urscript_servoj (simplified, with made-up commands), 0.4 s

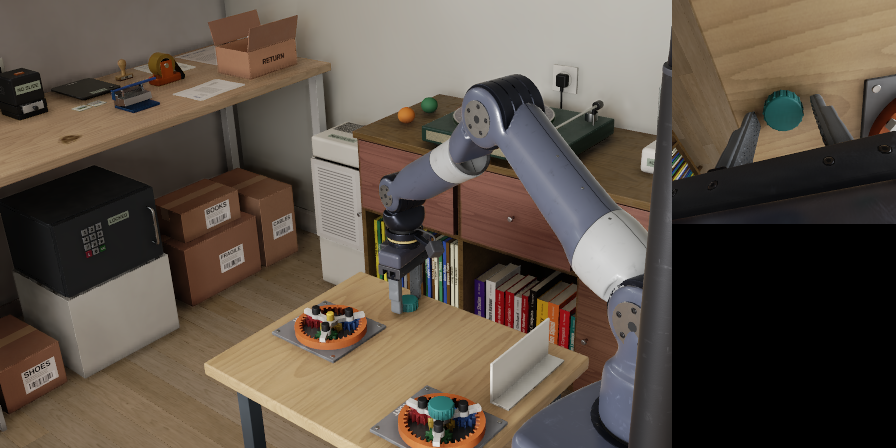R joints 0 63 60 1 57 -23, 635 5 817, 0 1 -100, -38 92 1, 56. Torso joints 508. Base. Camera -570 826 1670, 79 -44 -43, -52 -85 -7
servoj([-0.0052, 1.1064, 1.0519, 0.0097, 0.9863, -0.3941])
rq_move(125)
set_torso([0.508])
set_base([0.000, 0.000, 0.0000])

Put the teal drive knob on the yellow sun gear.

servoj([-0.0054, 1.1086, 1.0487, 0.0090, 0.9875, -0.3937])
rq_move(215)
set_base([0.000, 0.000, 0.0003])
